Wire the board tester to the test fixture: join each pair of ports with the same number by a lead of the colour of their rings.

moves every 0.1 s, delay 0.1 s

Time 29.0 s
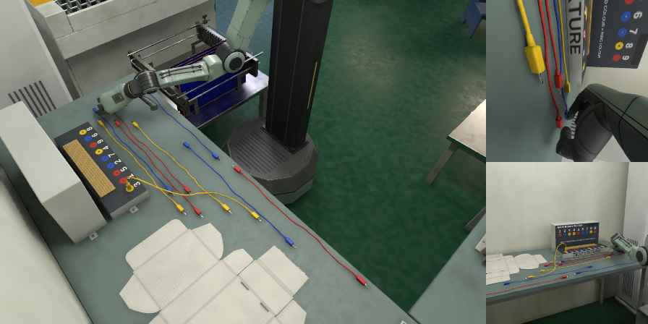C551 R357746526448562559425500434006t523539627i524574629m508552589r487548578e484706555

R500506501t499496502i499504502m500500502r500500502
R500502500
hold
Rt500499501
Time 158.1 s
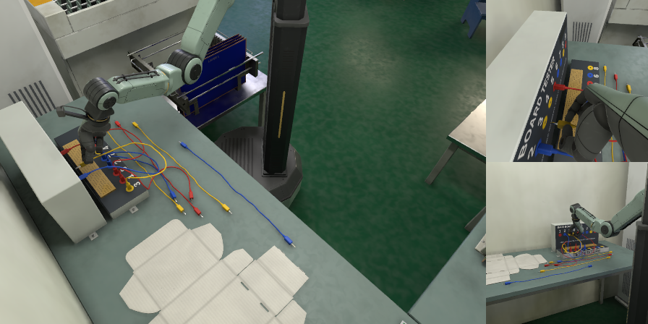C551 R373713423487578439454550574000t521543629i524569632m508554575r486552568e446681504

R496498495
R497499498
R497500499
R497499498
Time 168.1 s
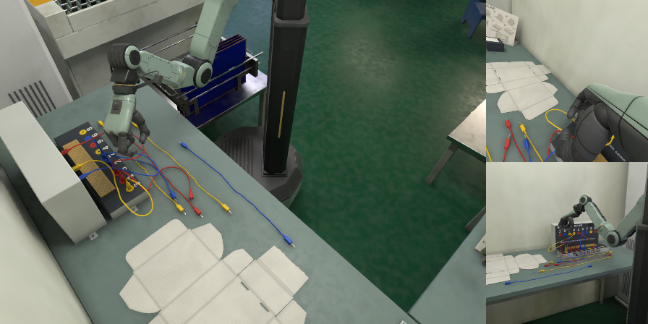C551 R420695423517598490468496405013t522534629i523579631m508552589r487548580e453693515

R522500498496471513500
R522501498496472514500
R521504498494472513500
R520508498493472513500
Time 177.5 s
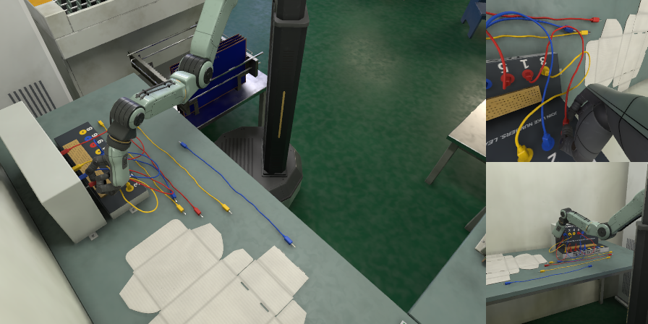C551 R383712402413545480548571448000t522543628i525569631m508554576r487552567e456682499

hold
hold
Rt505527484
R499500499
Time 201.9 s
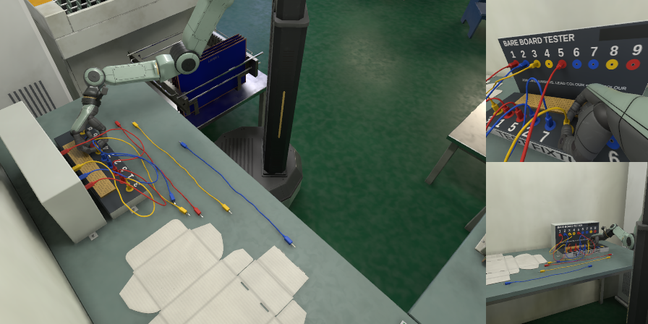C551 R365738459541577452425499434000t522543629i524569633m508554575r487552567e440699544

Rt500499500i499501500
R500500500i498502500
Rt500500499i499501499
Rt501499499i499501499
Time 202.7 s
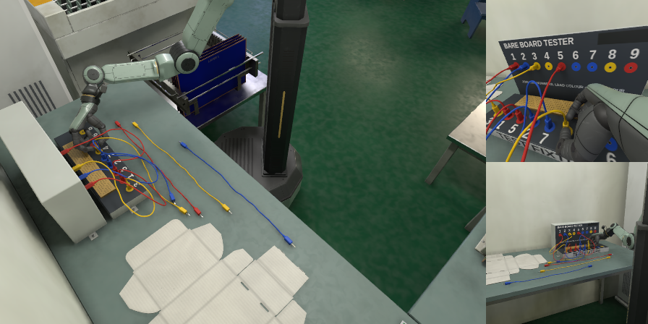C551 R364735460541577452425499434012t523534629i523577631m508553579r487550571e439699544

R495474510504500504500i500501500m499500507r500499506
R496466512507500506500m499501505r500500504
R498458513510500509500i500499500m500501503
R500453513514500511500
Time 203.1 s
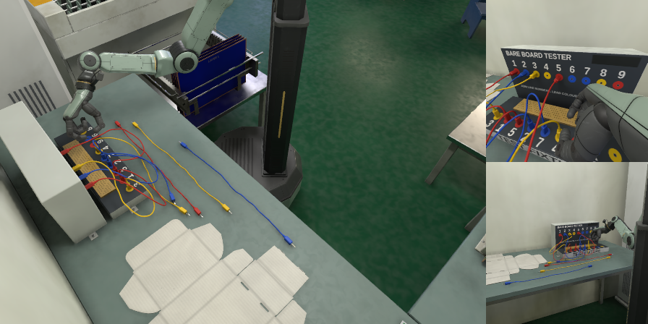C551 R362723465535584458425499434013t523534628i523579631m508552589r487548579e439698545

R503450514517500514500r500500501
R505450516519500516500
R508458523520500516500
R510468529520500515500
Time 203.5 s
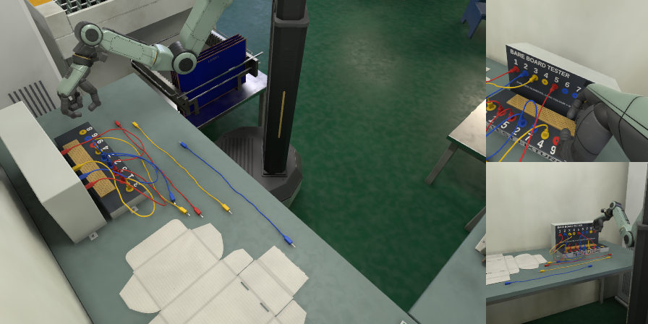C551 R362702473514597481424498434013t523534628i523579631m508552589r487548580e437696540

R512482534520500515500
R512496537520500516500
R511511535520500516500
R510523530521501516500
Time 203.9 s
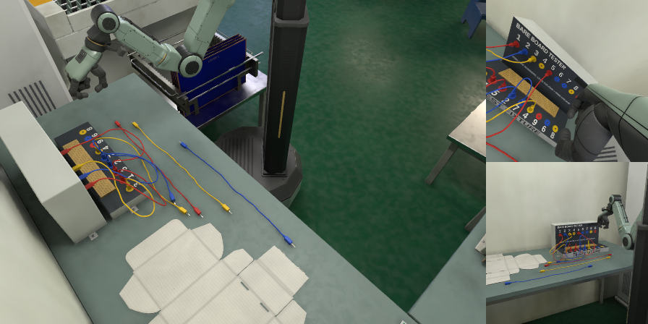C551 R366696489490599509424498435013t523534628i523579631m508552589r487548580e442699538

R508534522521501516500
R506542516521500516500
R505548512521500516500
R505550509520500516500
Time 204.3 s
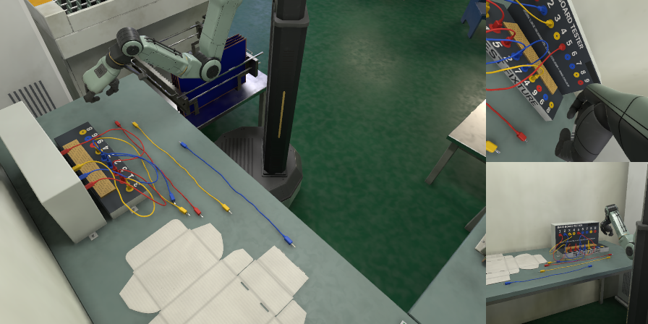C551 R368711500468587538423500436013t523534628i523579631m508552589r487548580e460708543

R505548507518500515500
R504545506515499513500
R503538505511499510500
R502530504508499507500
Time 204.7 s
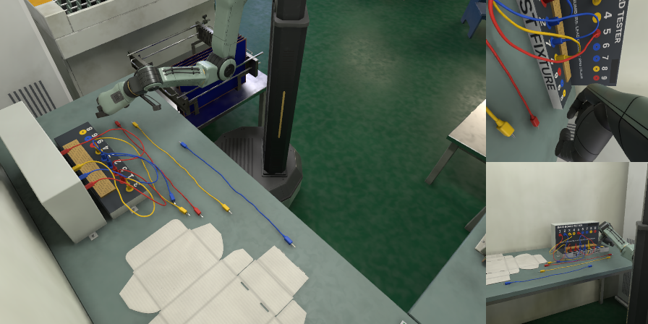C551 R369730504453567557423500436013t523534628i523579631m508552589r487548580e474712551

R501520502
R500512500501500501500
R500505500
hold
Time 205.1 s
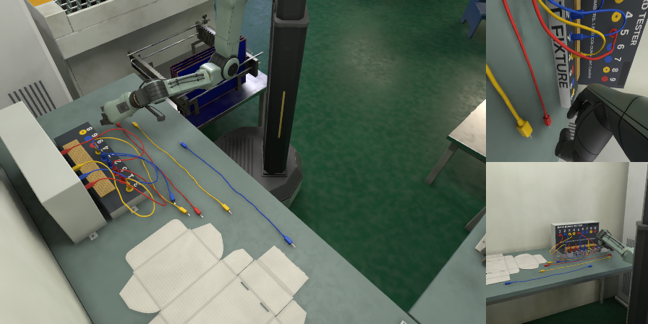C551 R369737505450562561423500436013t523534628i523579631m508552589r487548580e477713553

hold
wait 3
R500501500
R500502500
R500501500
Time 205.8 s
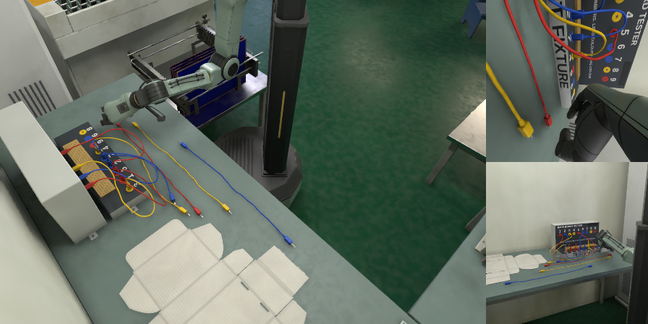C551 R369738505450562560423500436013t523534628i523579631m508552589r487548580e478713553

hold
hold
R500504500t500501500
R499509500t500504499i501495499m500500499r500500499
R498514501501499500500t499501500i500499500m500500501r500500501
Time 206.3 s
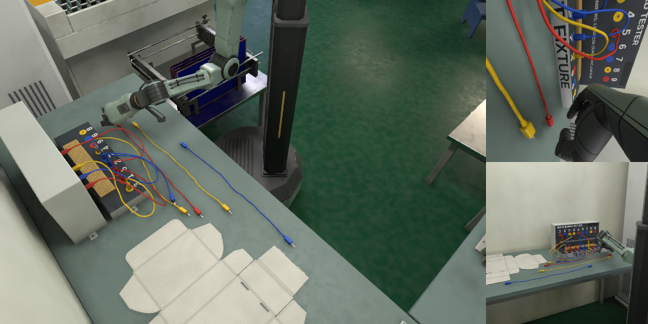C551 R369739505450562560423500436012t523534628i523578631m508552589r487548580e478713553

R498518502t500502499i500497499m499500500r500500499
R499519502500499500500t501508497i501493497m500500497r500500497
R499516502t500499500i500500501m500501500r499500500
R499510501t500498502m500500501r500500501
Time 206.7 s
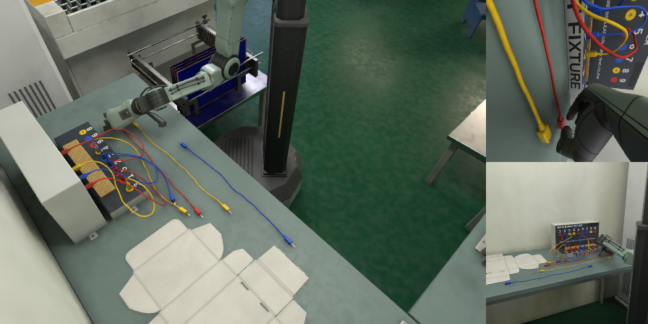C551 R369747505449561560424500435003t523540626i524572629m508552587r487548578e478714554

R500506501m500500502r500500502
R500503500i500501500
hold
hold
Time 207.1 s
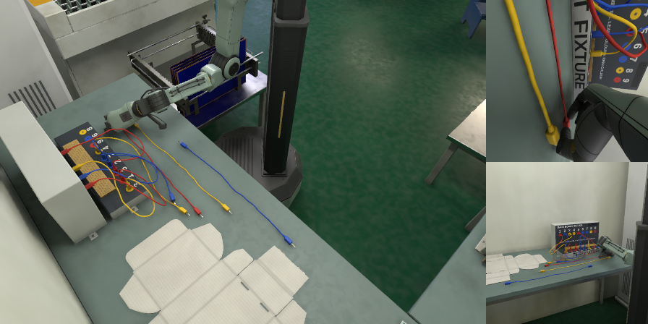C551 R368749505449561560424500435009t522536629i524576631m508552589r486548580e478714554

Rt500502500i500498500
Rt500505500i500495500
hold
Ri501495500
Rt500502500i501495500
Rt500498499i500499499
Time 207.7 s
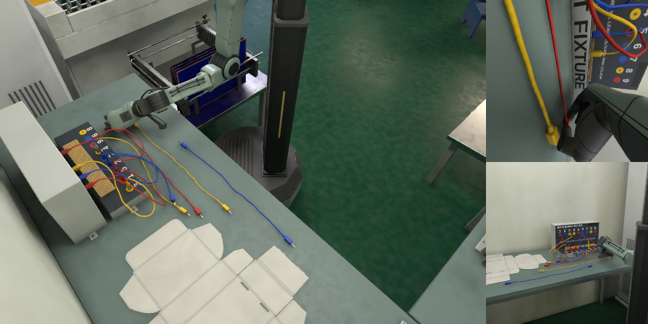C551 R368749505449562560424500435002t522541629i524571631m508552589r486548580e478714554

Rt501509494i502490494m500500498r500500498
Rt503520488i504481488m500500496r500500496
Rt502518491i503484491
Rt502515494i503486493m500500496r500500496
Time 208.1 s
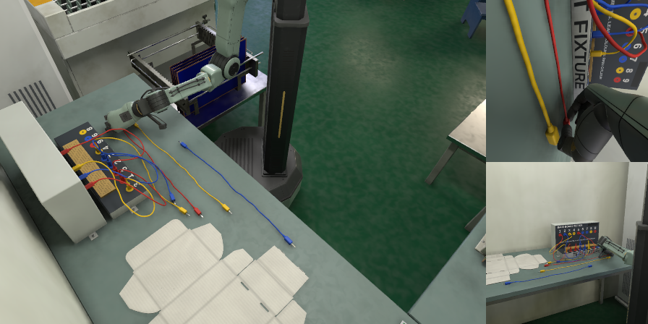C551 R368749505449562560424500435000t522541627i525569630m508553587r486548578e478714554

Rt502513494i502488493m500500496r500500497
Rt502515492i500485491m500500496r500500497
Rt502518490i500482489m500500496r500501497
Rt503522487i501478486m500500496r500501497
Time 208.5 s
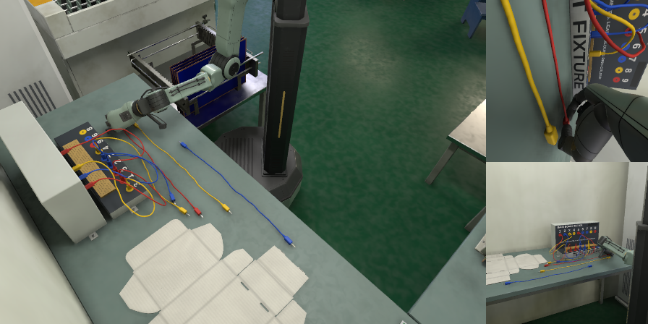C551 R368748505449561560424500435000t523542628i528569630m508553582r486548573e478714554

R501503500t504525485i499477484m500500496r500501497
R499496499t506527483i504474481m500501497r500501497
R499490497499499499500t506526483i505475481m500501498
R499485494497499497500t506522486i505478484m500501497r500501497
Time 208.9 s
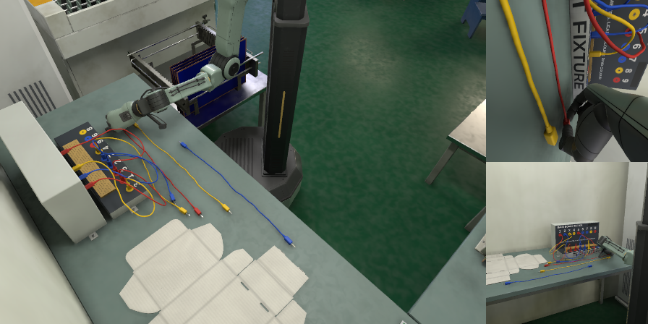C551 R368748505449562560424500435000t521543628i525569631m508553577r486550569e478714554

R499480491494500494500t506518490i504481488m500501497r500501497
R498476488490501492500t505514492i503485490m500501497
R497475484486500488500t504512493i503487492m500501499r500502499
R497475482483500485500t503515491i503484490m500500501r500501501
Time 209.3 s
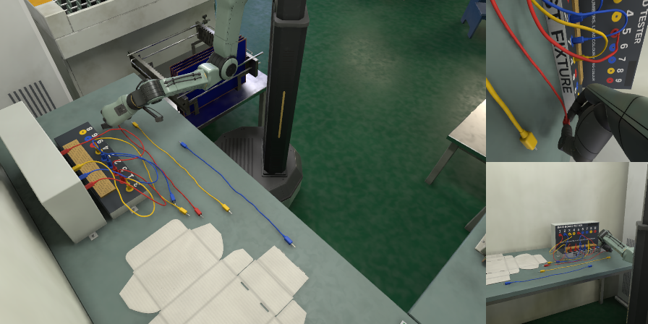C551 R368740501454571553424500435000t523542628i525569631m508554574r486551566e475713552

R496474481482500484500t503518490i502482488
R496474481481500483500t503521488i503479486m500499502
R497475481480500483500t504524486i504477484
R497475481480500483500t505526484i505475482
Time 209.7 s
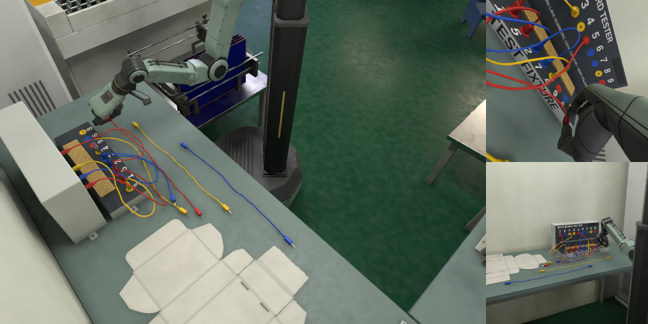C551 R367730492473591531424500434000t523542628i526569631m508554575r486552567e465710546

R496478482480500482500t505528482i505474480
R494481482480500482500
R492488483480500483500
R490495484480500483500
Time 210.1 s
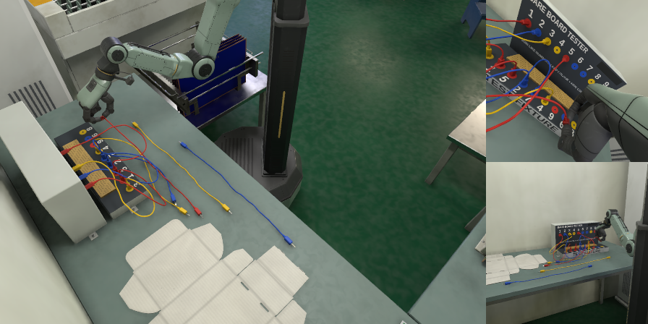C551 R367721482498600502425500434000t522542628i525569631m508554575r486552567e452705543

R487503485479500482500
R484509486480500483500
R484514488481500484500
R485517489483501486500
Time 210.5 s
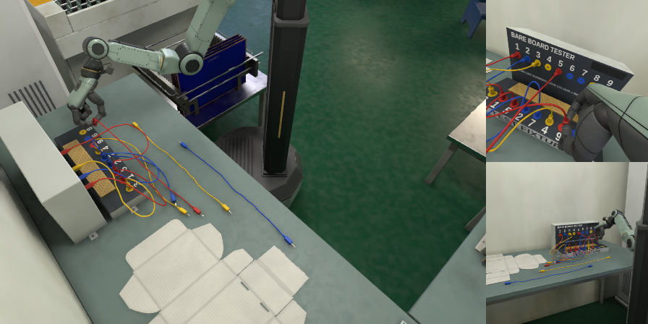C551 R363720474523593473425500433000t522542628i525569631m508554575r486552567e442700545

R488519491486501489500
R491520493490501492500
R493518495494501495500
R496516496497501498500
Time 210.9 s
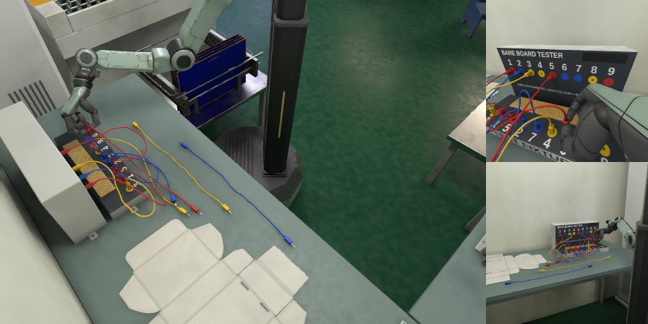C551 R358727469539580455425499433000t522542628i525569631m508554575r486552567e435697547

R498512498
R499507499500500500500t506526483i506475481
R500504500500500500500t505522487i505478485m500501499r500500499
Rt504519490i504481488m500501497r500501498
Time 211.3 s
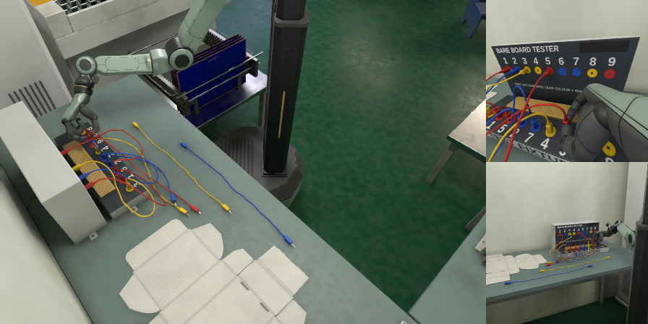C551 R357732468541578453425499434000t522542628i525569631m508554575r486552567e434696547

Rt503515492i503485491
Rt502512493i502487492m500500499r499500500
Ri502487492m500500502r500500501
R500501500
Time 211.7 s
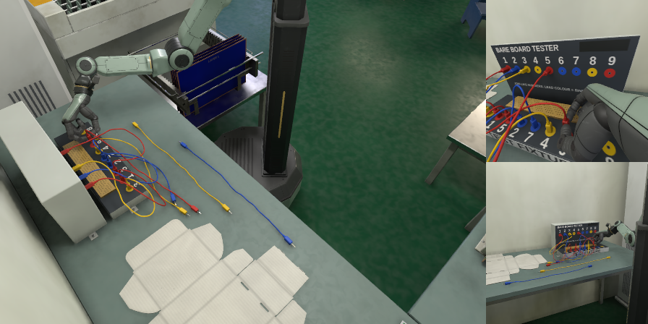C551 R357732468540578452425499434001t524542628i524569631m508555573r486552565e434696547

R500503501
R500504501499500499500
R500505501
R500505500500500500500
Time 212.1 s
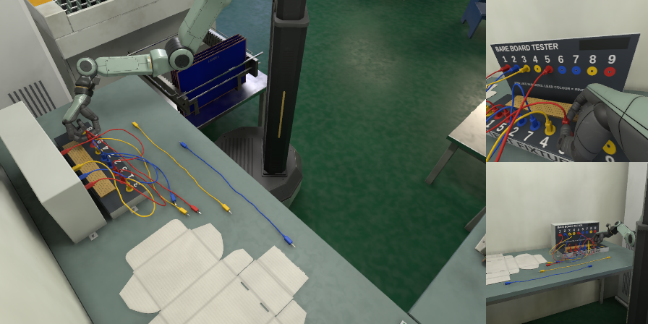C551 R357733468541578452425499434001t524541628i524569630m508555575r486553566e434696547

R500505500
R500506500
R500507500
hold
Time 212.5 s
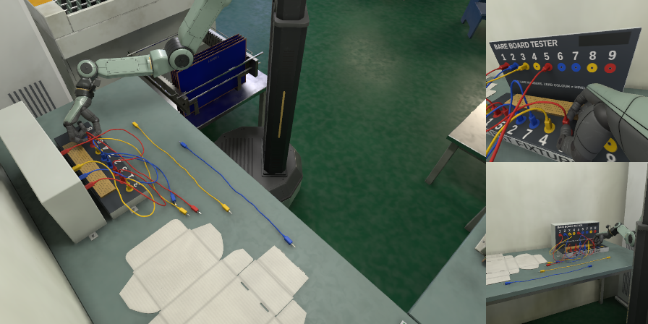C551 R357736468541578452425499434001t524541628i524569630m508555575r486553566e434696547

Rt501514493i503486492m500499501r500499501
hold
Rt501516492i503485491
R500502500t502520490i503481488
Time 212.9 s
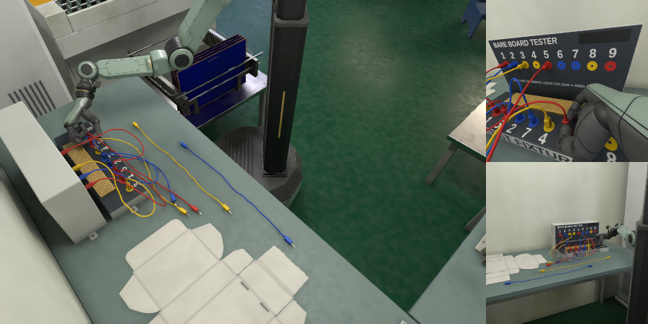C551 R357737468541578452425499434001t524542628i525568630m508554576r486552567e434696547

R500504500t502517492i502483490
R500507499t503520490i502481487
Rt503523487i504479485
Rt502526484i505477483
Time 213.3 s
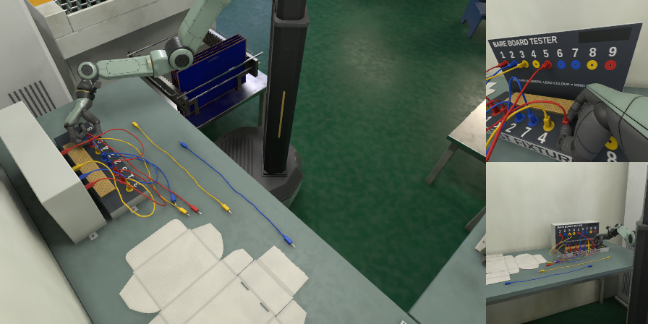C551 R357738468541578452425498434001t525541628i524568630m508554576r486552567e434696547

Rt503528482i506475481
R501504500
Rt501523487i504479486
R501503500t501509496i502491496
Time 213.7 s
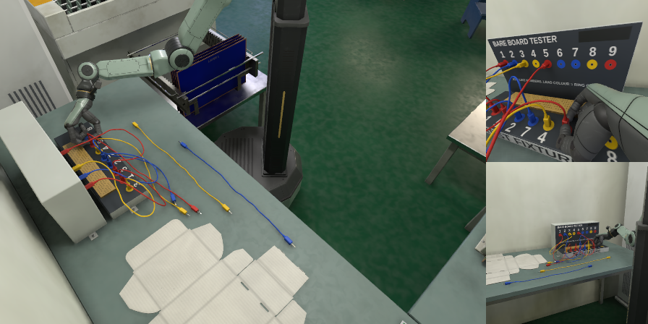C551 R357738468541578452425498434001t525541628i525568630m508554576r486552567e434696547

R501501500t500499500i501500500
Ri500501500
Rt500499500
R500500500t500499500i499501500
